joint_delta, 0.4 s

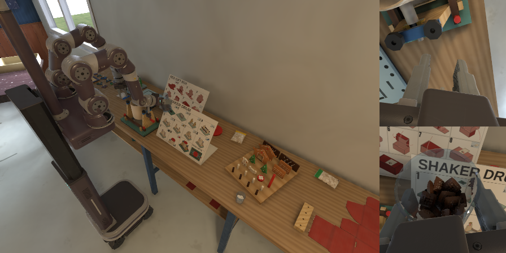R joints 6 -6 79 98 -10 -50 -16, 475 -201 292, 86 5 -51, 20 -94 26, 72. L joints 1 23 44 92 0 21 -120, 410 195 208, -1 0 -100, -88 48 1, 33. Torso joints 924. Base. Camera -217 -1008 993, 57 49 -65, 65 -76 0

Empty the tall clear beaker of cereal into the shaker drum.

R322535478457606536440497 L500500500500501500498500 B500500500
